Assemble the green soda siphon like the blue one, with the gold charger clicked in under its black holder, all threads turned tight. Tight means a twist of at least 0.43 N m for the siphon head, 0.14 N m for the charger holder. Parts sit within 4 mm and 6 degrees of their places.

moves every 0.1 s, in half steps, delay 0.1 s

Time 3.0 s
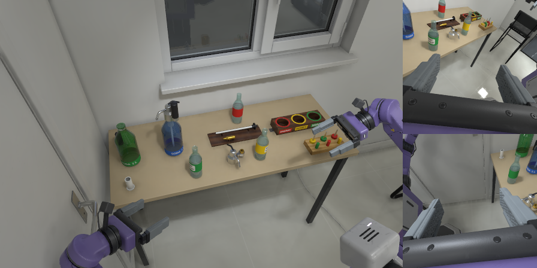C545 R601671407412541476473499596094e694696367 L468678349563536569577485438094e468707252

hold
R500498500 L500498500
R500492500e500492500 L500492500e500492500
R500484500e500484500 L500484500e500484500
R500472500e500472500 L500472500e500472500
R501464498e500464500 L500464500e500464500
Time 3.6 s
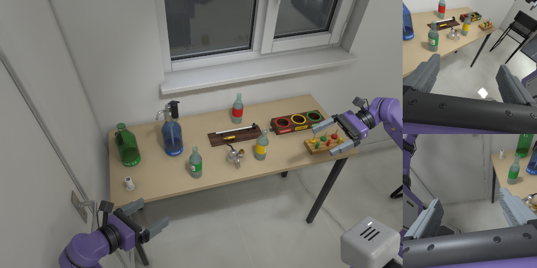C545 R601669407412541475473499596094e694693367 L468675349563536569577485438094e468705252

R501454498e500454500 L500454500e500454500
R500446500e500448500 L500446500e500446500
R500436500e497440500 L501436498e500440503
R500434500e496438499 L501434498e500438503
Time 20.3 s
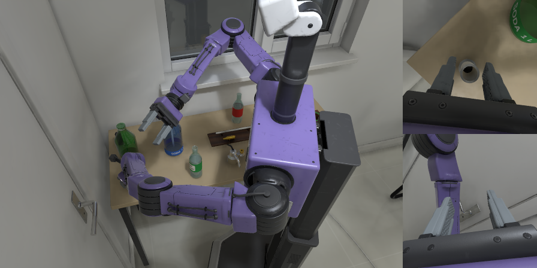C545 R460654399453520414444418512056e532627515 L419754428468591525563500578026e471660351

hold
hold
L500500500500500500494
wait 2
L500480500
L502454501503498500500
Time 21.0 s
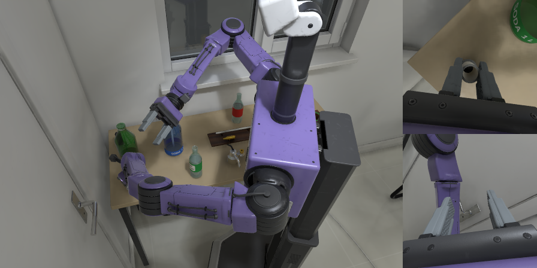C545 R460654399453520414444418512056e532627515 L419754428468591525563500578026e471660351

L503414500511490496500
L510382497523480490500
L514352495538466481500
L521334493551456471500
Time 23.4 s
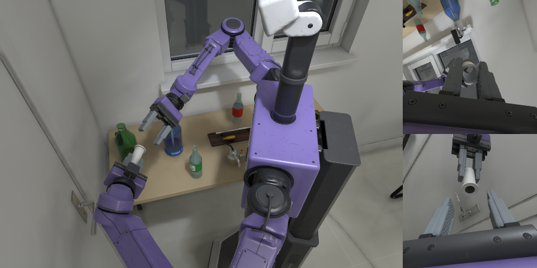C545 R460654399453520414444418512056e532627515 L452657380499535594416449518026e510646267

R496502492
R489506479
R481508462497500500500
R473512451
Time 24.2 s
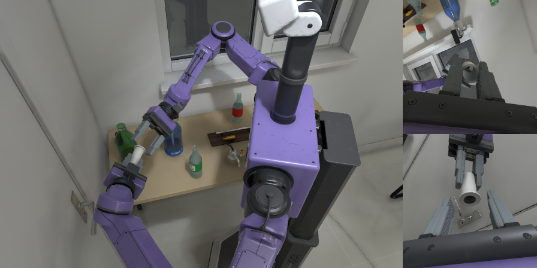C545 R455656389453519414444418513056e521627508 L452657380499535594416449518026e510646267

hold
R500500500
hold
R500500500500500500473
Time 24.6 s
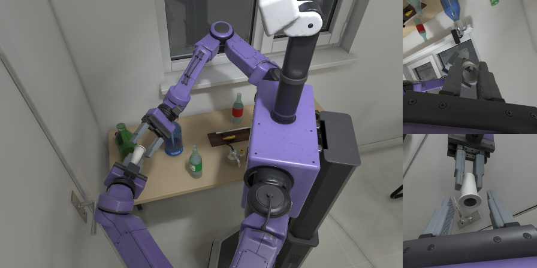C545 R455656388452519414444418513056e521627507 L452657380499535594416449518026e510646267

hold
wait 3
R500500500500500500493
R500500500500500500504
hold
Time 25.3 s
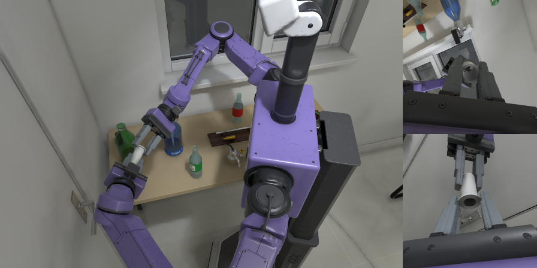C545 R455656388452519414444418513036e521627507 L452657380499535594416449518026e510646267

hold
hold
hold
L500500500500500500530
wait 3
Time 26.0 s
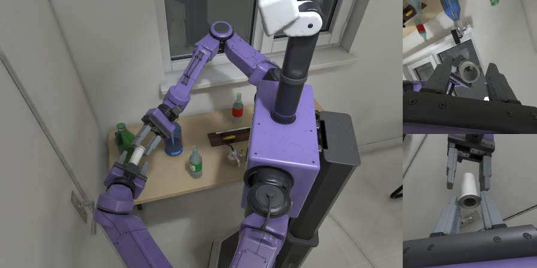C545 R455656388452519414444418513036e521627507 L452657380499535594416449518056e510646267

R505496509 L500496490
R513494528502500501500 L501488473
R502498552514498508500 L501476450
R474506579531494519500 L501464430
R435522596554488532500 L502458438
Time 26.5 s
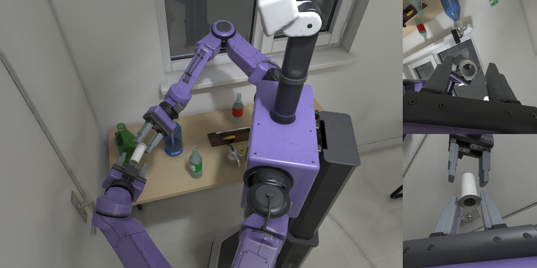C545 R455656393452521415446417510036e526625510 L452655375499535594416449518056e514645266

R402538606574482542500 L501460470
R387550612590476547500e491456473 L498472499
R390556617596468550500e481466470 L499484512
R402556622598462546500e475480470 L498494509
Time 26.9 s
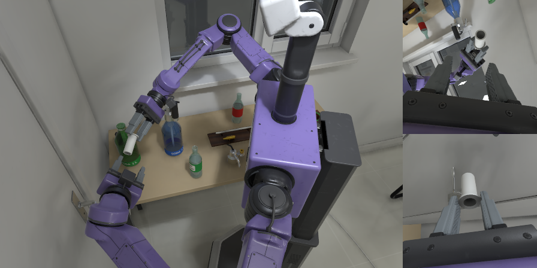C545 R441662410454543423468410470036e526619508 L453649370499535594416449518056e516645265

R417554623596454542500e471488469
R427552623596448537500e466498468
R430552625594440533500
R430556631593434527500
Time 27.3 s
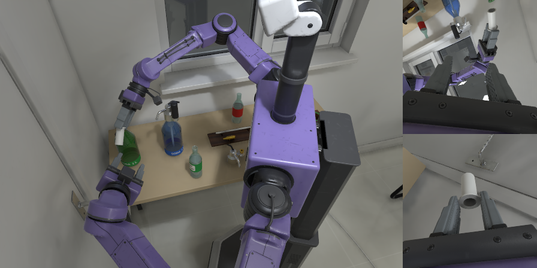C545 R427670430458570442501437423036e521619503 L453649371499535594416449518056e515645265

R430560641591430520500
R439560643581430513500
R453560638569438509500
R473554616553450503500
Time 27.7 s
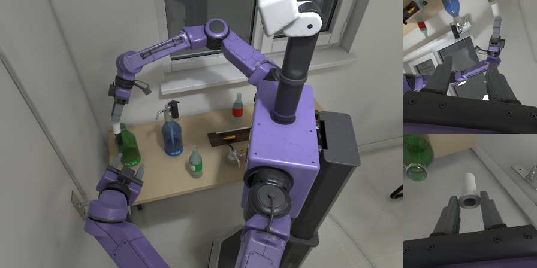C545 R416681456468590469544485411036e513622497 L452649371499535594416449518056e515645265

R493544586534466502500
R505530555521478499500
hold
hold
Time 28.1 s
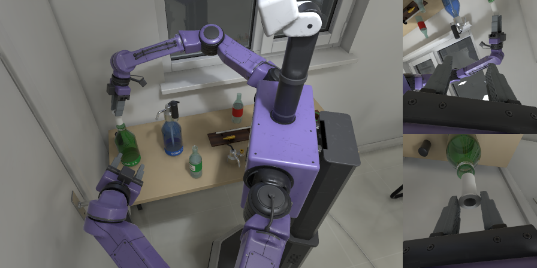C545 R415687467472594479557499418036e512625497 L453649371499535594416449518056e515645265

hold
hold
hold
hold
R501500498
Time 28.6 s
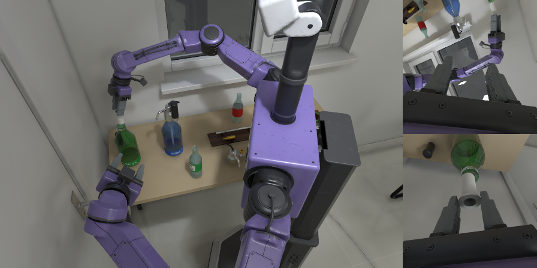C545 R415687467472594480558499418036e512625497 L453649371499535594416449518056e515645265

R498504496
R498506493e497508500
R496508492
R496508492
R498508493
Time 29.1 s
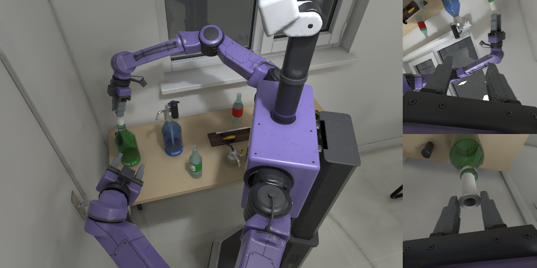C545 R415688466472594480558499418036e511626496 L453649371499535594416449518056e515645265

R498508493
R498510496
R500514497
R500514500
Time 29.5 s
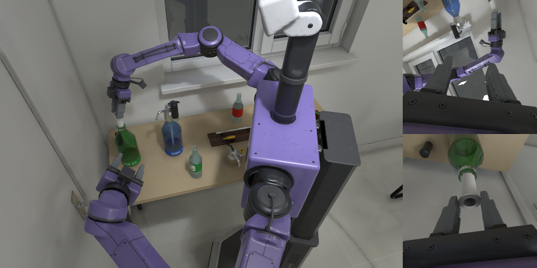C545 R414690466472594480558499418036e510627496 L453649371499535594416449518056e515645265

R500512500
hold
R500504500
hold
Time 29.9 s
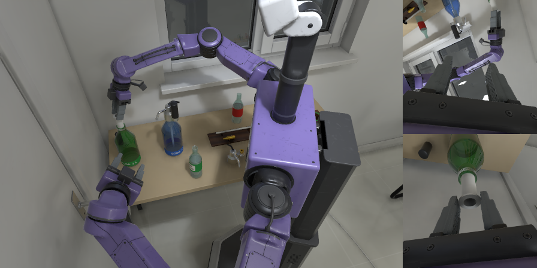C545 R414691466472594480558499418036e510627496 L453649371499535594416449518056e515645265

hold
hold
R502516501
R502534501
R502554501
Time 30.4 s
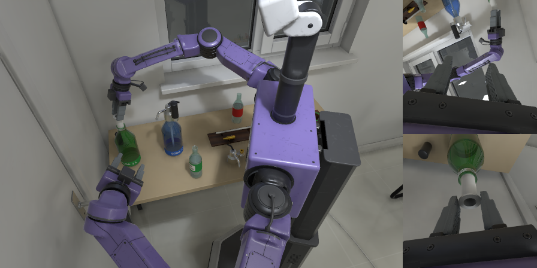C545 R414695466472594480558499418036e510628496 L453649371499535594416449518056e515645265

R500562500
R498554499
R500542500
R500522500
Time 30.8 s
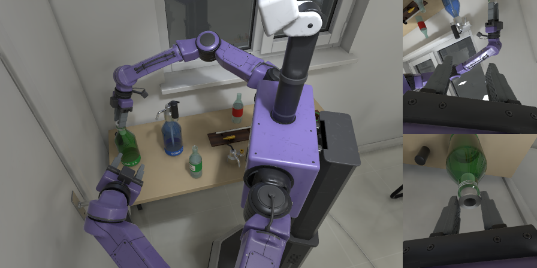C545 R414703465473594480558499418036e509631496 L452649371499535594416449518056e515645265

hold
hold
hold
R500500500500500500520
hold
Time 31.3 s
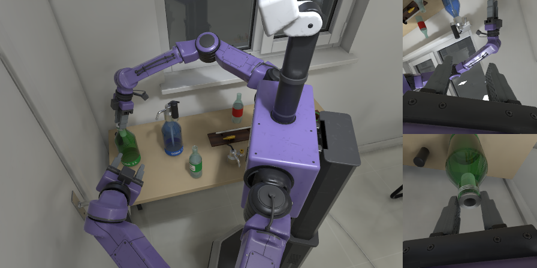C545 R414704465472594480558499418036e509632496 L453649371499535594416449518056e515645265

hold
hold
R502498501
R506482505
R514462508e518484516
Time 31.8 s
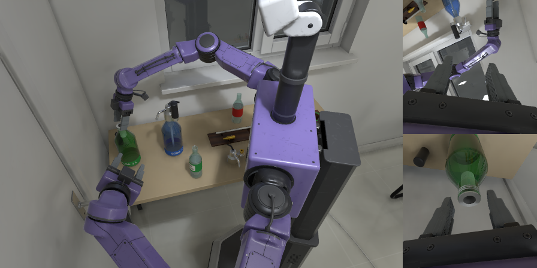C545 R414704466472594480558499418056e509632496 L453649371499535594416449518056e515645265

R531434509e533466529
R552414505e549456541
R581398500
R607392493
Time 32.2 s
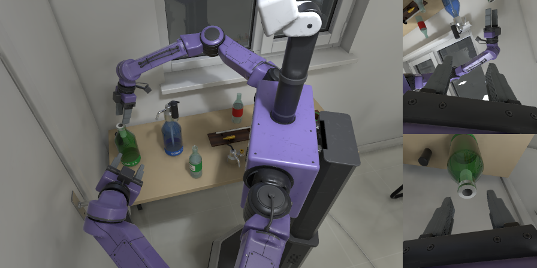C545 R421692467472594480558500418056e516625502 L452649371500535594416449518056e515645265

R625390489
R629394487
R622404487e599462545
R608420488e586476537
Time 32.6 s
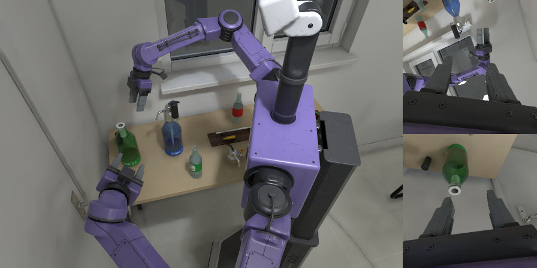C545 R441674465471594480558500418056e533615510 L453649371500535594416449519056e515645265

R584440490e566488526
R562460492
R536478496
hold
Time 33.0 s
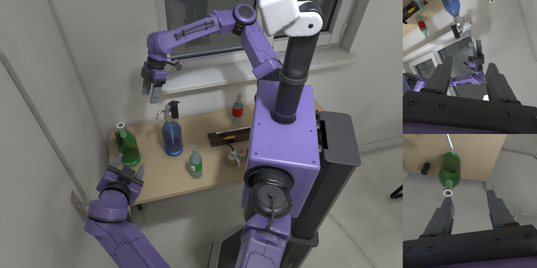C545 R453666463472594480558500418056e542614514 L453649371499535594416449518056e515645265

hold
hold
hold
B496500497
B484500490
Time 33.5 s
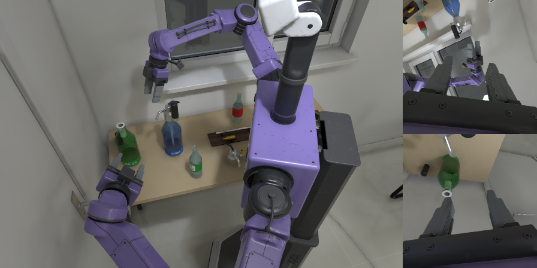C545 R453666463472594480558499418056e543614514 L453649371499535594416449518056e515645265

B468501479
B454501469
R518492499 L517492501 B446502464
B446502466
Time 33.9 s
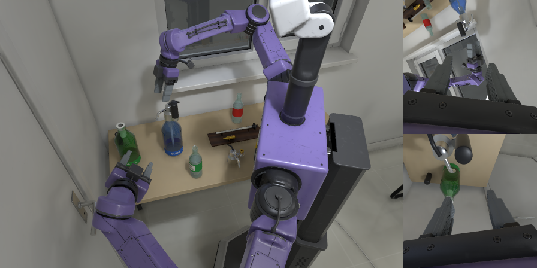C545 R471666467472594481553499415056e568614512 L464649375506535594417449524056e522645266

B454501470
B468501480
R484506500501500498500 B484500490
R484506500
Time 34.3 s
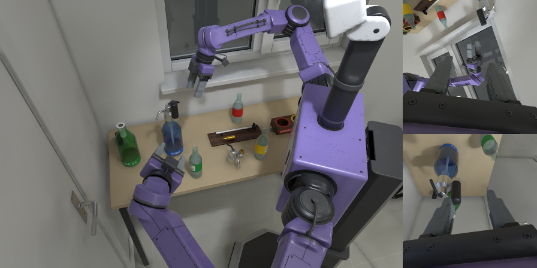C545 R496665470469594484546500411056e591614508 L482648379512535593420449530056e528645266

L490504503
hold
hold
hold
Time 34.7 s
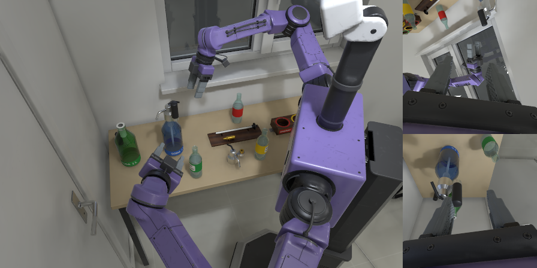C545 R494666470470594484546500411056e590613508 L480649379513535593419449530056e528645266

hold
hold
hold
R514512508498500499478
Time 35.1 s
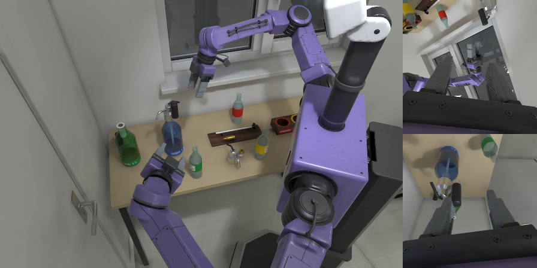C545 R495666470470594484546500411056e590613508 L481649379512535593419449530056e528645266

R534526519498502499500
R561550535497502498500
R583570550494504495500
R603590563491506493500
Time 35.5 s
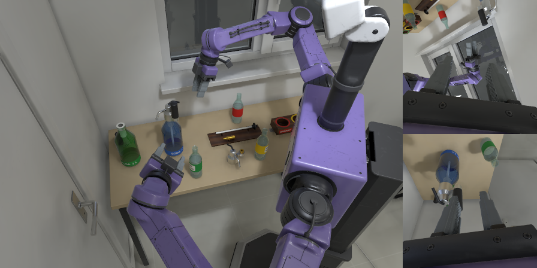C545 R500670473470594484545499411034e597619512 L481649379513535593419449530056e528645266

R615602570489508489500
R621608572487508487500
R623612573488510486500
R623612576487510485500
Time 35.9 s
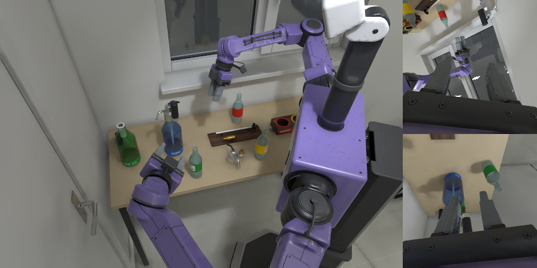C545 R521689486475594478540489409034e617638517 L481649379513535593419449530056e528645266

R623614576487510485500e613642469
R622614578485510483500e605630453
R624616579488512483500
R621616579488512483500
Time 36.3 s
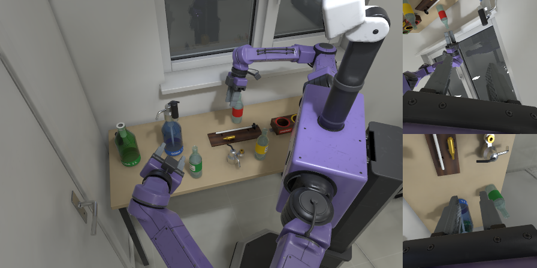C545 R538705497480594472535480408034e635661510 L481649379513535593419449530056e528645266

R622620578489510481500
R618622577489510481500
R613622576491508483500e543540455
R601618572493508487500e530536462
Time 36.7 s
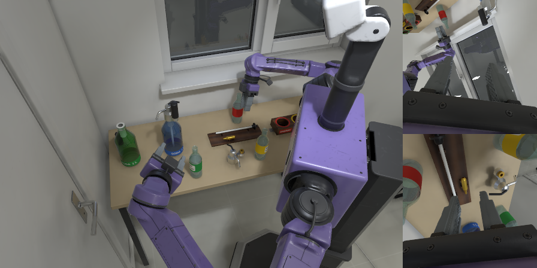C545 R557724509486593466527471408034e645670501 L481649379513535593419449530056e528645266

R588608563495506491500e518532471
R566586549496504492500e509524482
R545562533
R524534518
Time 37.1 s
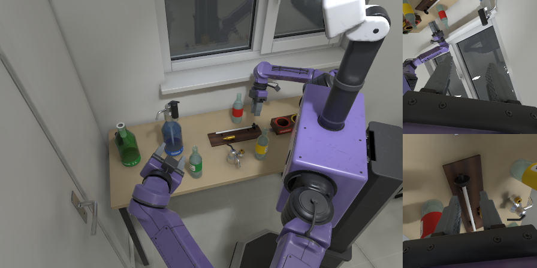C545 R572742519490592463522466409034e647675497 L481649379513535593419449530056e528645266

R511516509
hold
hold
hold
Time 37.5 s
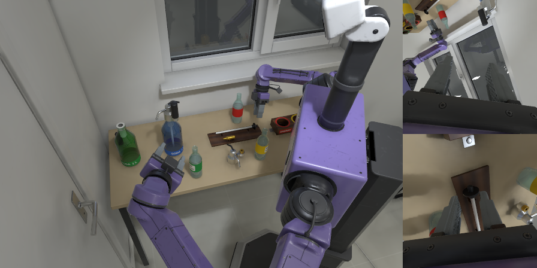C545 R573744520491593463522466409034e647675497 L481649379513535593419449530056e528645266

hold
R499518492
R500538484
R502560478e496524489
R504568475500502500500e498528483
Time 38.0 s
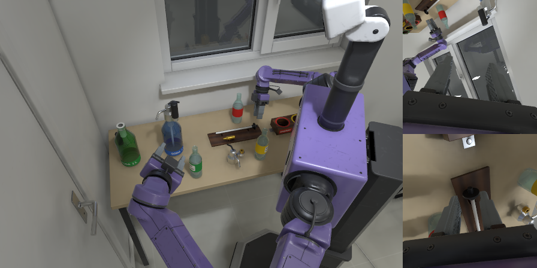C545 R573748518491593463522466409034e647677496 L481649379513535593419449530056e528645266

R504562478e498528483
R504548482e500520487
R503528490
R502514494
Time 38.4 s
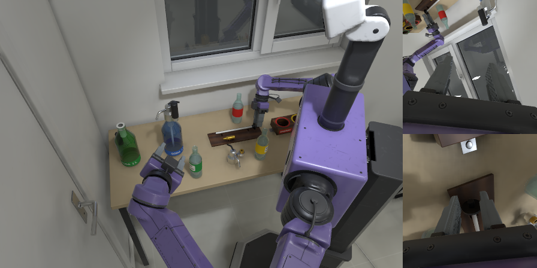C545 R573757515491592463521466409034e647680494 L481649379513535593419449530056e528645266

hold
hold
R500500500
R500500500500500500473
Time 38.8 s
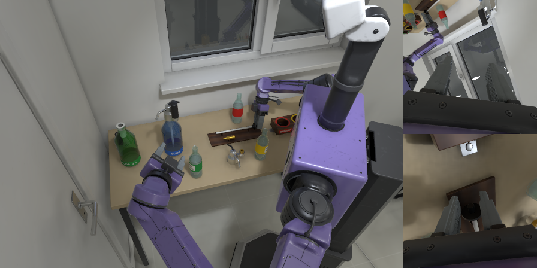C545 R574758515491593463521466409034e647681494 L481649379513535593419449530056e528645266

hold
hold
hold
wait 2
R500478500 L485504509501502511500
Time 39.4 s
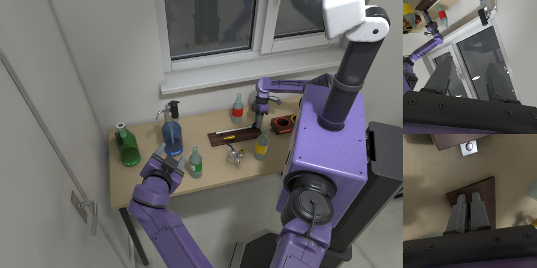C545 R574758515491593463521466409011e647681494 L481649379513535593419449530056e528645266

R498452499e512482501 L467510520503504525514
R494412498502496504500e520472500 L444518535505506545500
R488380493503490510500e527468495 L427524545508508565500
R481350488508482519500e531468489 L419528551507512582500
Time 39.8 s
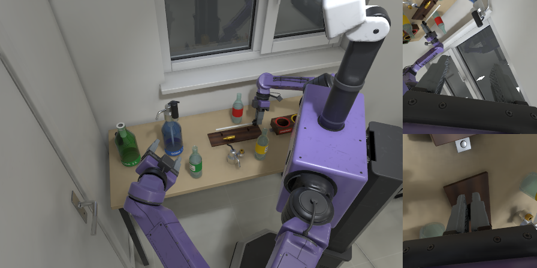C545 R573747515489593464523467408011e650677494 L474651384508535593432433531070e523645269

R477330484513474525500e532474485 L417530554506514596500
R474320482517466531500e528482484 L420532554503514604500
R472318481520462536500e520488488 L424534555502512608500
R469316481525458540500e511492493 L428534553498512610500
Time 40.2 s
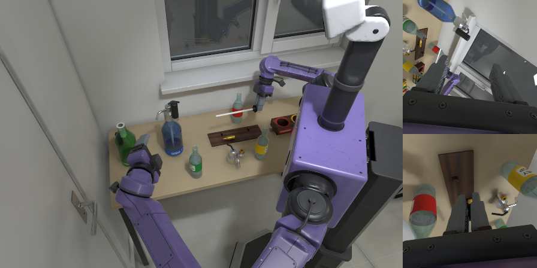C545 R568715512478593471545483412011e655674491 L459657393496533594487406532070e514646275

R466318481528456542500e502494501 L429534551493512609500
R460318479532452543500e488494516 L431534550491512609500
R450322476537450544500e474492530 L433534549487510607500
R434328471544448545500e459486546 L432538551485510607500
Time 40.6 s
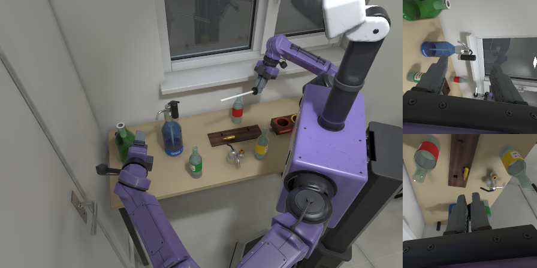C545 R562686509463591481567512427011e654672493 L448662402483531593545418536070e508649282

R416336465548446543500e443476562 L434538552480510606500
R395350459554446542500 L433544557477510607500
R378366455556448542500 L433548559474508604500
R360388452560450540500 L435552561474506594500
